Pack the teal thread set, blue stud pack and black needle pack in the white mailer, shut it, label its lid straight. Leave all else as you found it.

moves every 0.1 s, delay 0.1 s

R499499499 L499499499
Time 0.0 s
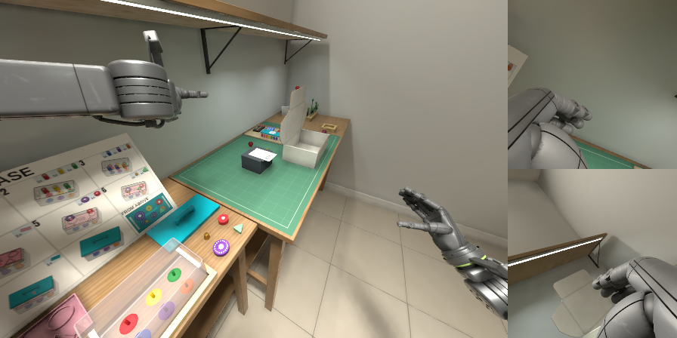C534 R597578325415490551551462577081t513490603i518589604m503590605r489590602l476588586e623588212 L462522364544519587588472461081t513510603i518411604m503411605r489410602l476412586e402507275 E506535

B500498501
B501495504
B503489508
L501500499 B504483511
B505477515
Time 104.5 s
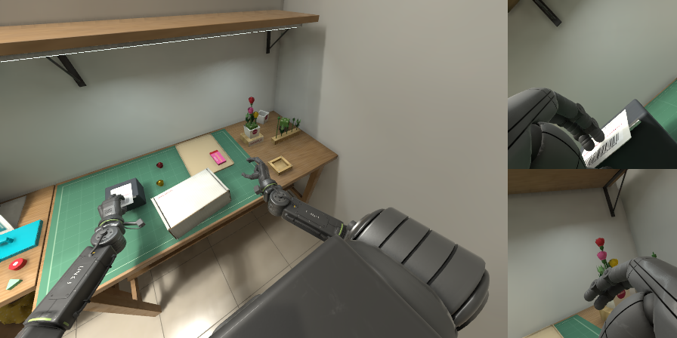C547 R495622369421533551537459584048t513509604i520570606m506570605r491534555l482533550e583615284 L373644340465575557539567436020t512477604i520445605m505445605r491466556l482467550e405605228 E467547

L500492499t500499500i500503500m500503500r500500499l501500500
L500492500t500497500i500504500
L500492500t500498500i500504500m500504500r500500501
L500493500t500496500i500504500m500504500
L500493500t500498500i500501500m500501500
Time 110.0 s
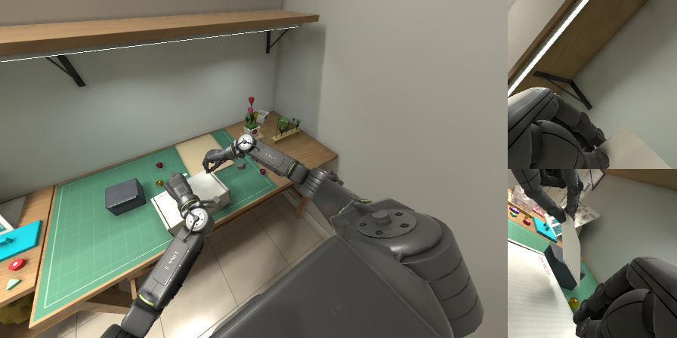C547 R455627369456590492410456497000t513535604i520542605m505542605r491534553l483533547e551597325 L437613346445551566533586461000t513465604i520457605m505457605r491464547l482465542e436619238 E467547

R486499499506488491500r500501498l500501499 L514497500497498499500i498506497
R492499498504493495500r500501499 L508498499
L504498499
hold
hold
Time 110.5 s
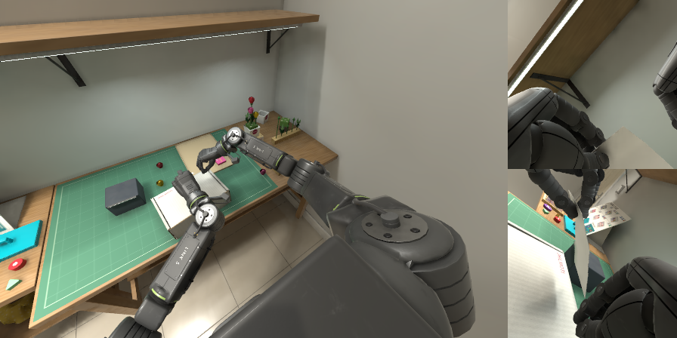C547 R451627369466594493408465481000t512535604i520542605m505542605r492535551l482534546e542592329 L442612347444554563535584459000t513465604i520457605m505457605r491464547l482465542e442619240 E467547

hold
hold
hold
L499500498
L498499498
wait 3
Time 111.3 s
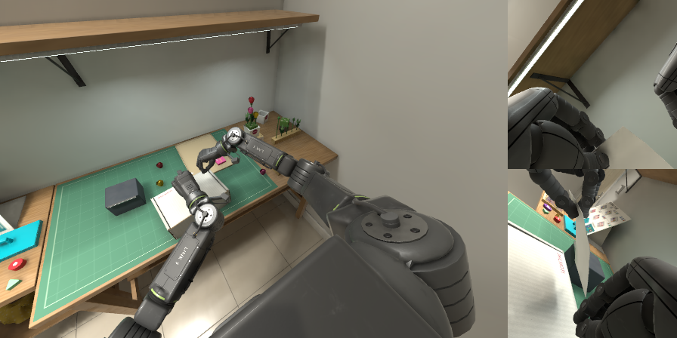C547 R451627369466594493408465482000t512535604i520542605m505542605r492535551l482534546e541592329 L441612347445554563535584459000t513465604i520457605m505457605r491464547l482465542e442619240 E467547

L501510497500499500500
L502520495
L503527494e502502497
L502527495t500490497e501501497
L503526495e502501498
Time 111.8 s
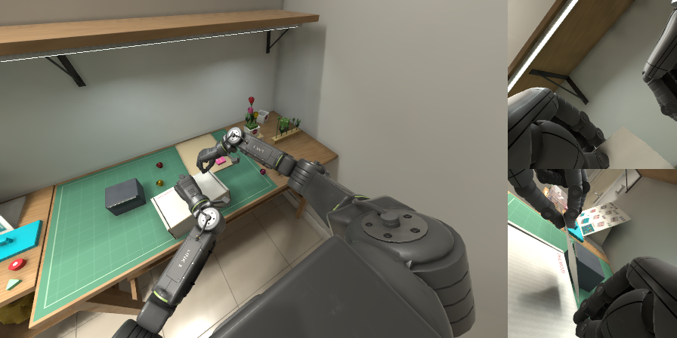C547 R451627369466594493408465482000t512535604i520542605m505542605r492535551l482534546e541592329 L442618346444554563536584459000t513465604i520457605m505457605r491464547l482465542e442619239 E467547

L504524494500500499500
L505521493
L505518493
L505517493
L504517493
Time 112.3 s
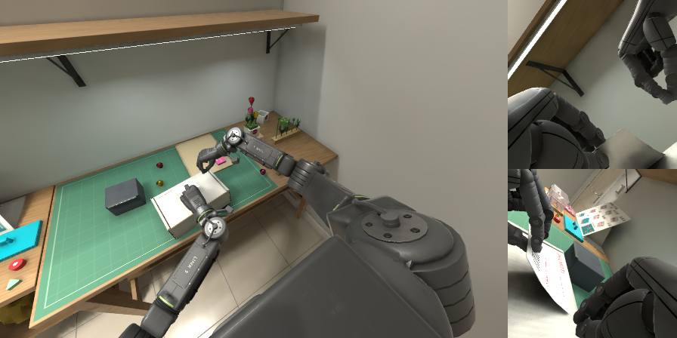C547 R451627369466594493408465482000t512535604i520542605m505542605r492535551l482534546e541592329 L444629344444555563536584459000t512465605i520457605m505457605r491464547l482465542e444620237 E467547

L503516494
L503515494
L502510496
hold
hold
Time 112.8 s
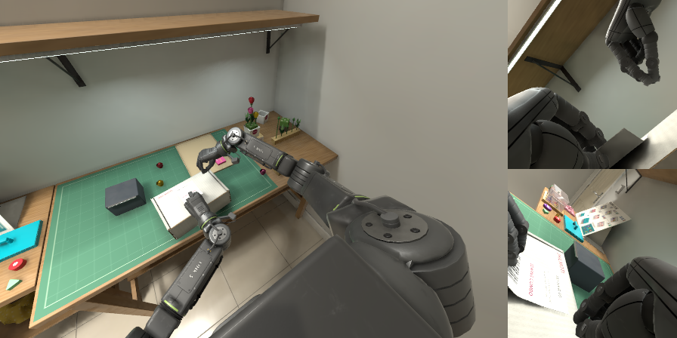C547 R451627369466594493408465482000t512535604i520542605m505542605r492535551l482534546e541592329 L445636342444555562536584459000t512466605i520457605m505457605r491464547l482465542e445621236 E467547

hold
hold
hold
hold
L501498498
hold
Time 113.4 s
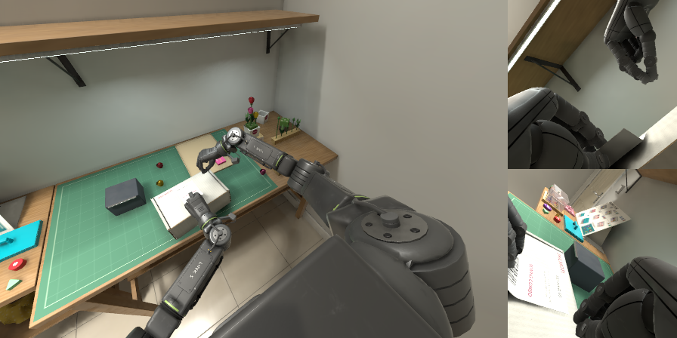C547 R451627369466594493408465482000t512535604i520542605m505542605r492535551l482534546e541592329 L445636342444555562536584459000t512466605i520457605m505457605r491464547l482465542e445621236 E467547

hold
L500499499
hold
hold
R490502492
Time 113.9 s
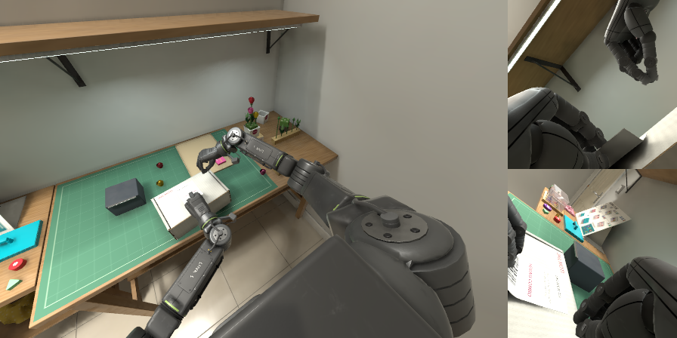C547 R451627369466594493408465482000t512535604i520542605m505542605r492535551l482534546e542592329 L446636342444555562536584459000t512466605i520457605m505457605r491464547l482465542e446621236 E467547

R479505484
R466508475501500499500
R460509470
R462513472
R469517477
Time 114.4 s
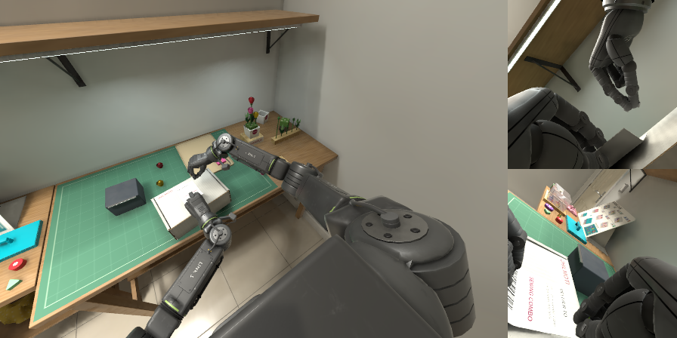C547 R441630362467594493408466481000t512535604i520542605m505542605r492535551l482534546e536594328 L446636342444555562536584459000t512466605i520457605m505457605r491464547l482465542e446621236 E467547

R481518485
R492516492
R498513496
R500511498 Lt501492497i499504499m499504498
R500508498t501506498i499497499m500497499 L500498499t500497499i500501499m500502499
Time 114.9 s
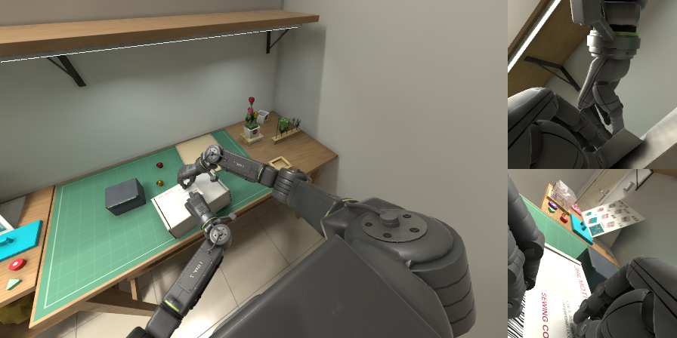C547 R433638356467594493408466481000t513536604i520542605m505542605r492535551l482534546e529596325 L446636342444555562536584459000t512466605i520457605m505457605r491464547l482465542e446621236 E467547

Rt502509496i498494498m499495497r500500499 L500497499t500501500i500499500m500499500
Rt502510496m499494497r500501498l500500498 L500496499t500501500
Rt502509496
Rr500500498 Li500499500m500499500
Rr500501498l500501499 Lt500504500i500496500m500496500
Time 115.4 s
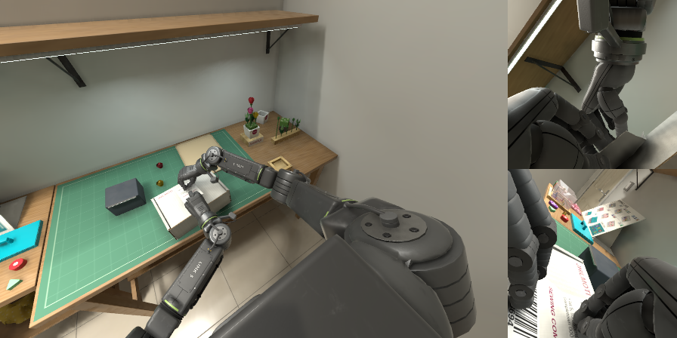C547 R433639357467594494408466481000t513539603i520542606m505542605r492535549l482534545e528597325 L445635342444555562536584459000t512468605i520456605m505456605r491464547l482465542e445621236 E467547

Rt501508497m500494497l500501499 Lt500510499i500490500m500490500r500502502l500501501
Lt501514499i500489500m500488500r500502505l500502504
Lt501513498r500501504l500501503
L500498498m500496500r500500503l501501505
Lt500506499i500498500
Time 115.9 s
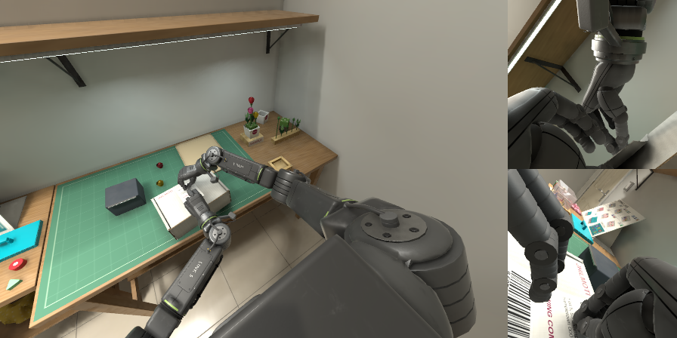C547 R433639356467594494408466481000t513538603i520542606m506541605r492536548l482535543e529597324 L445635342444555562536584459022t513479604i520445605m505444605r491466551l481467545e445621236 E467547

L502498497r500500502l501500503
L504498495t499502500
L506497492t499498501r500500502l500500502
L508497489t500495501
L510496487t500495501r500500502l500500501
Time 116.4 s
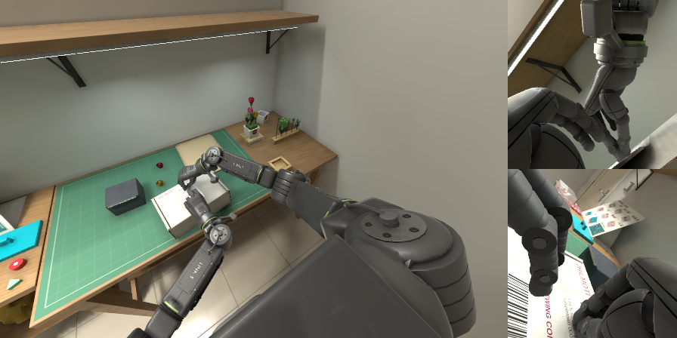C547 R432639357466594494408466481000t513539603i520542606m506541605r492536548l482535543e528597325 L446634341444555562536584459028t513484603i520443605m505443605r491466553l482467549e445622236 E467547

L512495485
L512494485e511507486
L508495488t500499500e511506488
hold
L500499498
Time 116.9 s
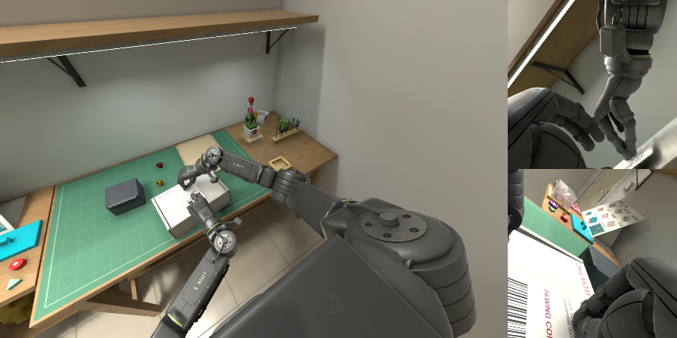C547 R432639357466594494408466481000t513539603i520542606m506541605r492536548l482535543e528597325 L451632335444555562536584459023t513479604i520443605m505443605r491466555l482467550e448624230 E467547

hold
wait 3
L499500500
hold
hold
hold
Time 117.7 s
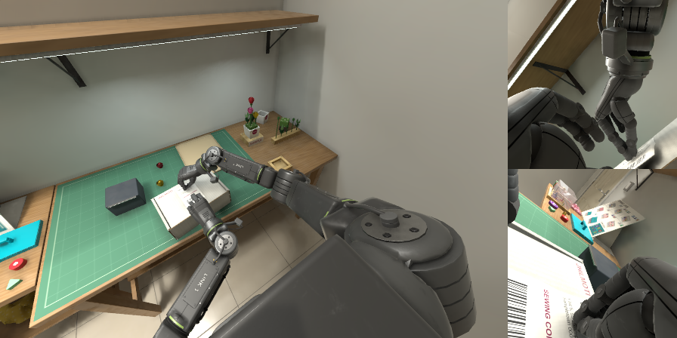C547 R432639357466594494408466481000t513539603i520542606m506541605r492536548l482535543e528597325 L452632335444555562536584459023t513479604i520443605m505443605r491466555l482467550e449624230 E467547

R501496497 L492492495499501500500t500503500i500496500m500496500
R504490494 L484483490498502499500t500509500i500491500m500491500
R512490485 L471477482496503497500t500510500i500490500m500490500
R520495476r500500499 L461476476495504497500
R518505478 L455476472495505497500
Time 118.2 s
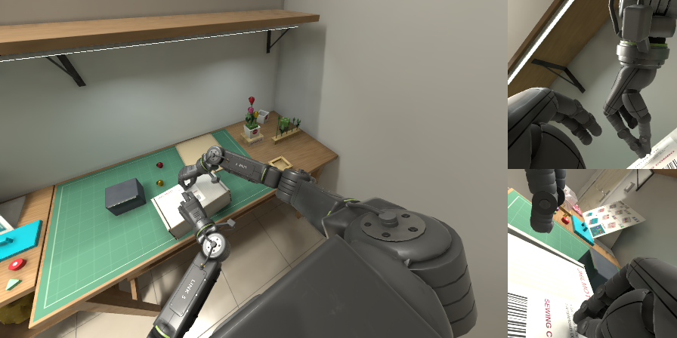C547 R435636353467594494408466481000t513538603i520542606m506541605r492536548l482535543e533597325 L445627331447558562537581455040t513487604i520434605m505434605r491466555l482467550e445625225 E467547

R511512486 L453478472496505497500e456493469
R503512494 L450481474495505497500
R501505498 L448482476495505497500
R501497497 L448483477494505497500
R504491494 L450484478494505497500e453476474
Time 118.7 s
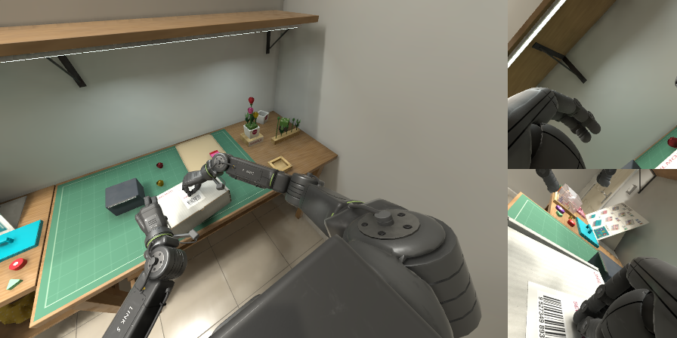C547 R439639349467594494408466481000t513538603i520542606m506541605r492536547l482535543e539600324 L423618319456566561537575445044t513489604i520433605m505432605r491466555l482467550e426622211 E467547

R512490485 L457486481494504498500
R520495477 L468489485495503498500
R519505479 L482493491497502499500
R512513488 L493496495
R504512496
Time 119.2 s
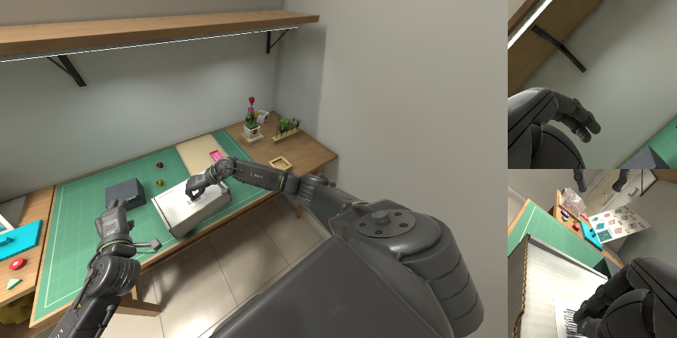C547 R445638343467594494408466481000t513538603i520542606m506541605r492536547l482535543e548600324 L408613313461572558536570438044t513489604i520433605m505432605r491466555l482467550e410612202 E467547

hold
R500504499t500506498i498495498m499496498l500500499
Rt501508497i498493497m499495497
hold
L500500500
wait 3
R499497499
R500490500i498494498l500500501
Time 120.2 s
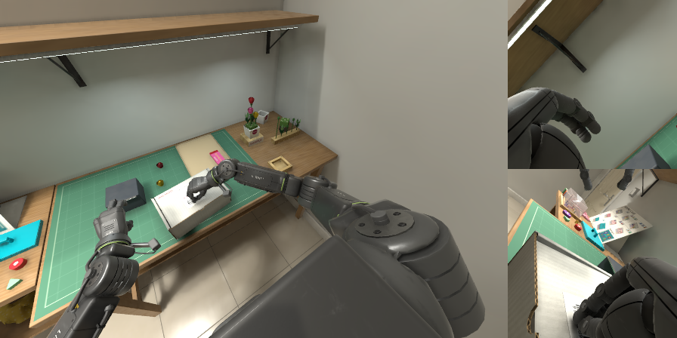C547 R445639342467594494408466481000t513539603i520542605m505542605r492536547l481535542e549601323 L408613313461572558536570438044t513489604i520433605m505432605r491466555l482467550e409612202 E467547

R507481503500501500500t500500499i500501499m500502499r500499501e507496502
R516475507500503500500t500486501i501513501m500513501r500498505l501499504
R530474512500505501500t499476501i500521500m501523501r500499505l501498506
R540474517500507501500t500477501i500519500m500520501r500499507
R547476521500507501500i499514499m500513500
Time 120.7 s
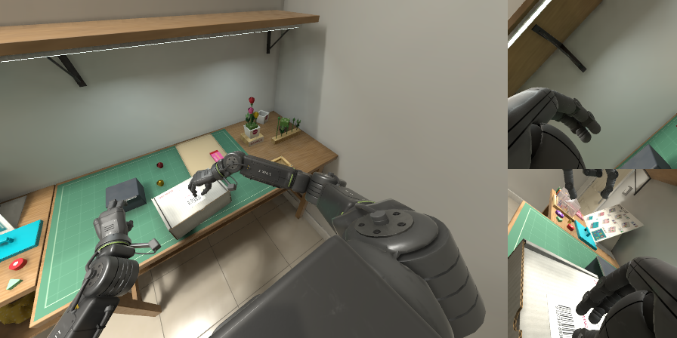C547 R452631345466594495407466485021t513523604i521556606m506557606r492535551l482533547e555599324 L408613313461572558536570438044t513489604i520433605m505432605r491466555l482467550e409612201 E467547

R549477523500507500500t500494500r500499503
R548478525500507501500l500500501
R547477526500507501500l500500501
R546477527500507501500
R544477527500507501500
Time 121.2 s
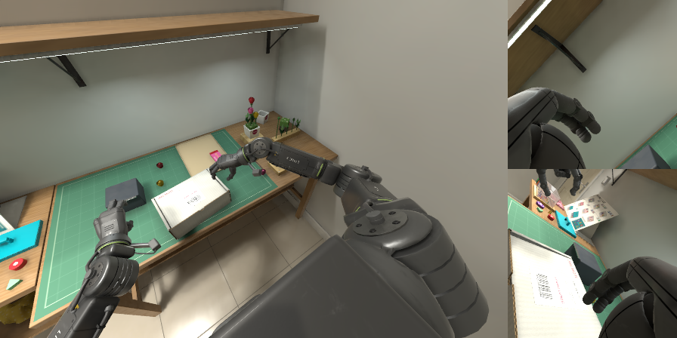C547 R474620357464593499407464496040t513513604i520565606m505566605r492534555l482533549e573591323 L408613313461572558536570438044t513489604i520433605m505432605r491466555l482467550e409612201 E467547

R537480524500507501500
R528484519500505501500
R516490510500503501500
hold
hold
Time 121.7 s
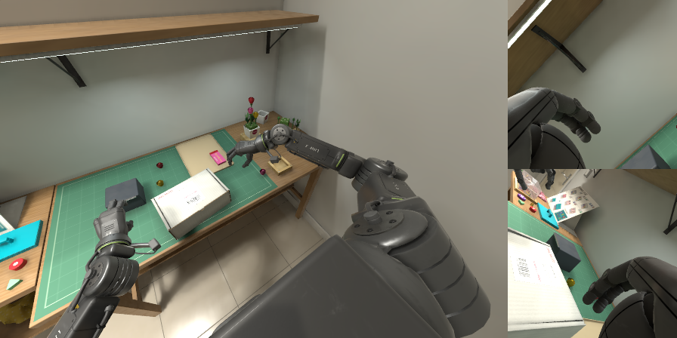C547 R487613366463593502407463504040t513513604i520565606m505566605r492533555l482533550e583584322 L408613313461572558536570438044t513489604i520433605m505432605r491466555l482467550e409612201 E467547

hold
R500500499
hold
hold
hold
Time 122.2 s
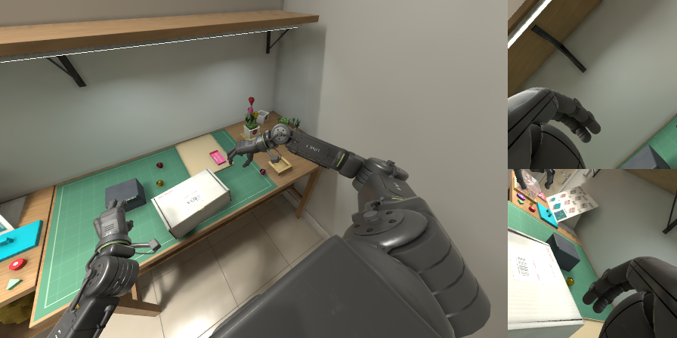C547 R487613366463593502407463504040t513513604i520565606m505566605r492533555l482533550e584584322 L408613313461572558536570438044t513489604i520433605m505432605r491466555l482467550e409612201 E467547

hold
hold
hold
hold
hold
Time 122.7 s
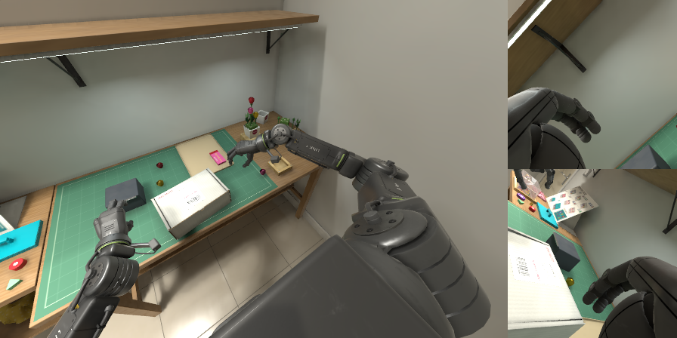C547 R487613366463593502407463504040t513513604i520565606m505566605r492533555l482533550e584584322 L408614313461572558536570438044t513489604i520433605m505432605r491466555l482467550e409612201 E467547

done
